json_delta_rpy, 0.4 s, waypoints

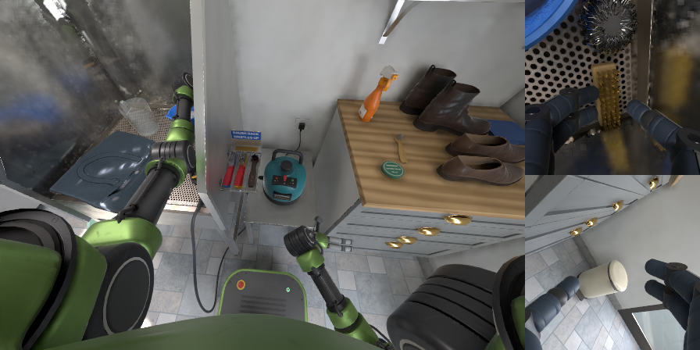R 303 -281 737, 8 -94 -33, -38 -34 86, 66, tips 0 -42 145, 12 41 146, -12 40 146. L 890 314 888, 30 -18 -94, 92 -20 34, 28, tips 0 23 145, 12 -22 147, -12 -22 146. Base. Head 5 55. Camera 106 7 1437, 57 5 -82, 9 -100 0

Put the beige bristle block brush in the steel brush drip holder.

{"right": {"position": {"x": -0.2, "y": 0.0, "z": -0.9}, "grip": 0.53, "thumb": {"thumb_x": 0.0, "thumb_y": 0.7, "thumb_z": 0.1}, "index": {"index_x": 0.0, "index_y": 0.2, "index_z": 0.0}, "middle": {"middle_x": 0.0, "middle_y": 0.7, "middle_z": 0.0}}, "left": {"position": {"x": 0.6, "y": -2.0, "z": -15.7}, "rotation": {"roll": 0.0, "pitch": 0.1, "yaw": -0.2}, "grip": 0.29, "thumb": {"thumb_x": 0.0, "thumb_y": 6.5, "thumb_z": 0.0}, "index": {"index_x": 0.0, "index_y": -7.0, "index_z": 0.0}, "middle": {"middle_x": 0.0, "middle_y": -7.0, "middle_z": 0.0}}, "base": {"forward": 0.0, "left": 0.2, "turn_left": 0.0}, "head": {"pan": -0.1, "tilt": 0.0}}
